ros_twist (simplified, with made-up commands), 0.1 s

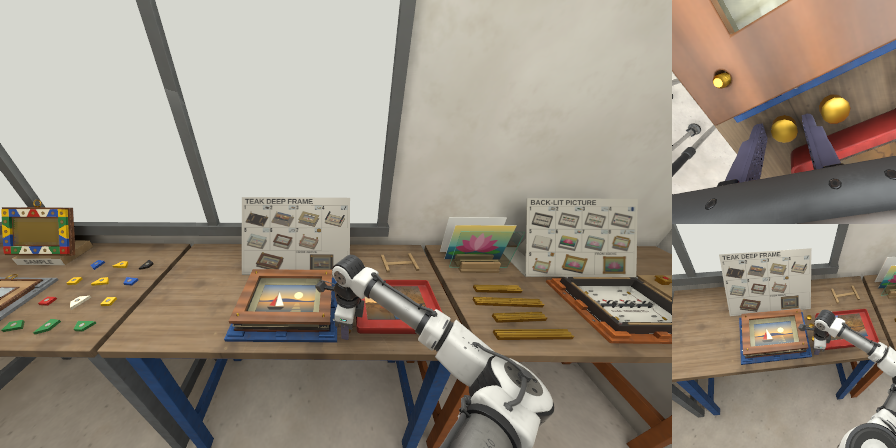R 708 -27 3, -1 0 -100, 97 -23 -1, 40. Base. Camera 260 1 629, 86 1 -51, 1 -100 0

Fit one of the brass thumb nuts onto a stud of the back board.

twist: {linear: {x: 0.000, y: 0.000, z: 0.000}, angular: {x: 0.00, y: 0.00, z: 0.00}}
gripper: {position: 0.021}
cmd_vel: {linear: {x: 0.000, y: 0.000}, angular: {z: 0.00}}
